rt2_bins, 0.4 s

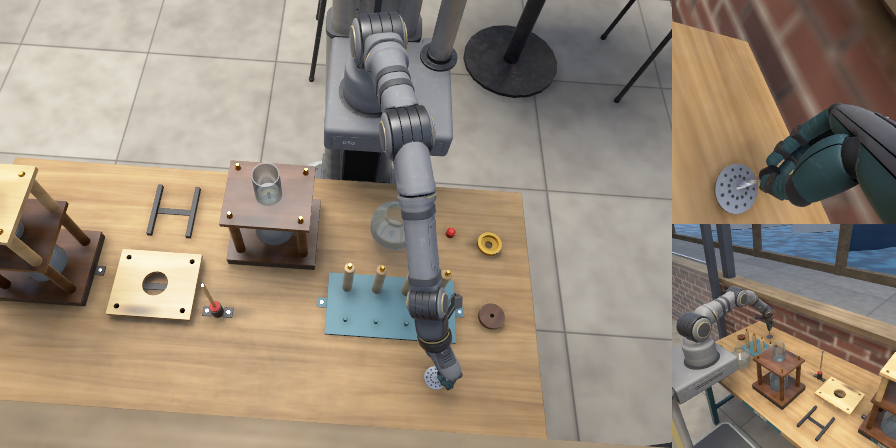R 650 184 72, 0 0 -100, 87 50 0, 7, tips 12 28 105, 18 47 105, 4 47 105. Base. Camera 886 -55 1206, -45 0 -90, -6 100 3

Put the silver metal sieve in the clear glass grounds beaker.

0 128 127 134 128 128 128 255 128 128 128 128 127 127 128 128 128 128 128 128
